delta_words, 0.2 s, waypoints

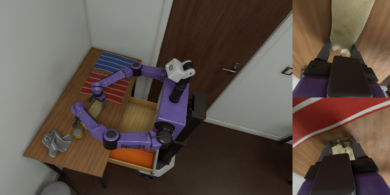R -214 1230 765, -1 100 1, 91 1 -42, 65. L -300 1231 575, 0 100 0, 90 0 -43, 65. Base. Camera 1365, 11 82 56, 99 -14 0

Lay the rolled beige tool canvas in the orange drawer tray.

R down 1 tipaway 0 close 10 L right 0 tipaway 0 close 10 B500500500
